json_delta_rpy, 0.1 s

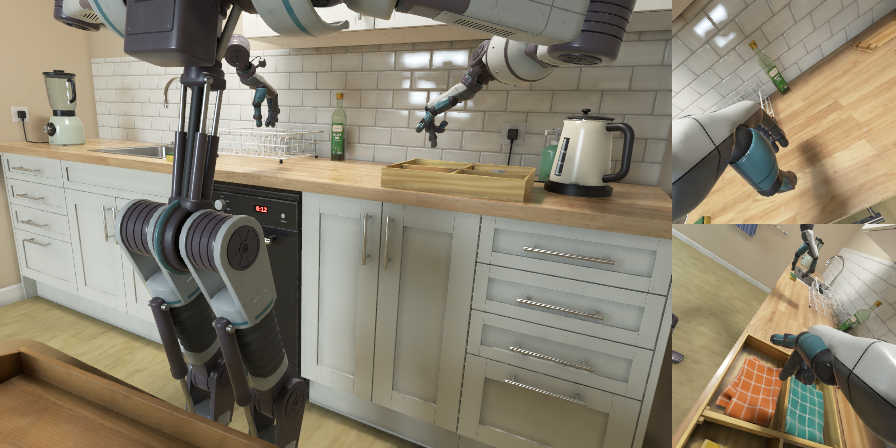R 650 -263 1049, 0 0 -100, 14 99 0, 0, tips 73 104 113, 24 74 157, 9 54 96. L 620 353 1083, 0 1 -100, -100 0 0, 45, tips 21 -25 153, 30 -91 155, 6 -90 154. Base. Camera -654 -606 1128, 86 45 -25, 47 -88 3

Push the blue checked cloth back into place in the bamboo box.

{"right": {"position": {"x": 1.3, "y": -2.5, "z": 0.0}, "rotation": {"roll": 0.0, "pitch": 0.0, "yaw": -1.3}, "index": {"index_x": -1.4, "index_y": 1.3, "index_z": -0.5}}}
